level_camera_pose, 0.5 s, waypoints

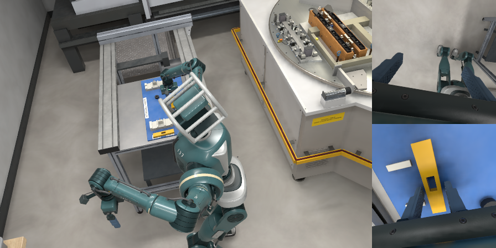R -305 1534 1655, 1 100 0, -99 1 -16, 39. L -408 1113 623, 0 100 0, -6 0 100, 110. Base. Camera 1560, -10 73 68, 99 14 0
R424883664501600500401501484039 L398778406500600500494500600110 B500500500

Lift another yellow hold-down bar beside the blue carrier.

R421873654501600500400501505042
